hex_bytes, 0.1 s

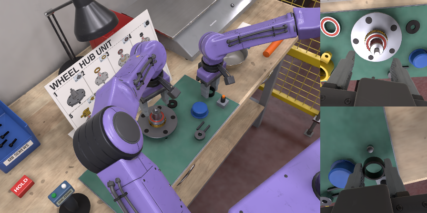R 118 834 691, 0 100 0, 74 0 68, 38. L -68 746 567, 0 100 1, 82 0 57, 65. Base. Camera 888, -6 80 60, 100 7 0

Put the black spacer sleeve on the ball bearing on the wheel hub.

830705784800800800B3770176B7ED8008008004DC800800800
